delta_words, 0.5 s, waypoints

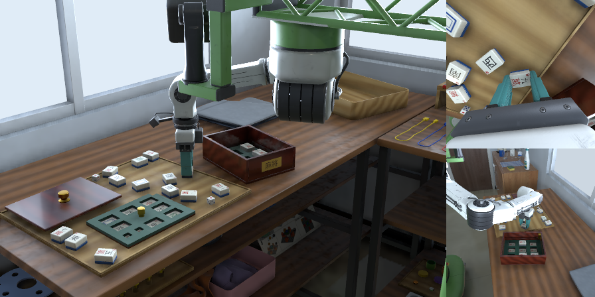R -106 641 1444, 0 100 0, 2 0 100, 39. Base. Camera 675, 0 38 93, 100 1 0

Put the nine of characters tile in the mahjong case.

R right 67 up 82 away 18 ccw 12 close 11 B500500500
